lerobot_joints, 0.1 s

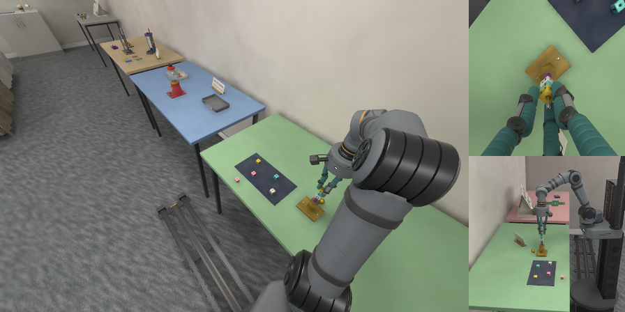R joints -55 42 18 101 -20 72 4, 483 204 163, 0 0 -100, 20 98 0, 22. Torso joints 658. Base. Camera -1 221 731, 51 45 -74, 66 -75 0
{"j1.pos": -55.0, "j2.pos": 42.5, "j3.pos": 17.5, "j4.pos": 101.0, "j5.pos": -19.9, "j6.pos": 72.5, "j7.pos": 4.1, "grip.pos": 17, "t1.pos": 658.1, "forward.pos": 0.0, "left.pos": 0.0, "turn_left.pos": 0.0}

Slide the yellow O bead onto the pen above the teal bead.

{"j1.pos": -55.0, "j2.pos": 42.4, "j3.pos": 17.7, "j4.pos": 100.7, "j5.pos": -20.0, "j6.pos": 72.6, "j7.pos": 4.2, "grip.pos": 30, "t1.pos": 658.1, "forward.pos": 0.0, "left.pos": 0.0, "turn_left.pos": 0.0}
